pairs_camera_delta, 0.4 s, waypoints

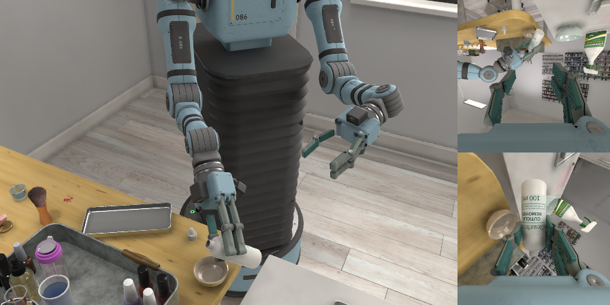R -4 187 847, 23 90 -37, 60 -43 -68, 37. L 198 13 929, -74 57 -36, 65 44 -62, 68. Camera 721, 0 -81 -58

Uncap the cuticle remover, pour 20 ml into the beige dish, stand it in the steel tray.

R: position x=+2 y=+0 z=+1 rotation rx=+1.5 ry=+4.3 rz=-6.1 grip=-12 | L: position x=+0 y=+0 z=+0
